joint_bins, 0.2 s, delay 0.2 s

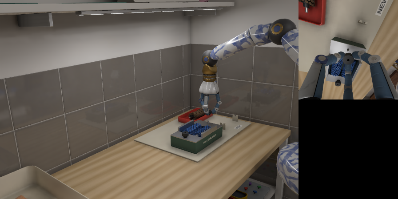R joints 24 46 27 76 -21 62 -163, 614 -74 127, 1 0 -100, -98 19 -1, 23, tips 0 -19 146, 17 10 146, -18 10 146. Torso joints 525. Base. Camera -127 1042 586, 69 -67 -28, -71 -70 -4

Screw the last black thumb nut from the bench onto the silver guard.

128 130 129 129 126 126 123 15 128 128 128 128 128 128 128 128 128 128 128 128 128
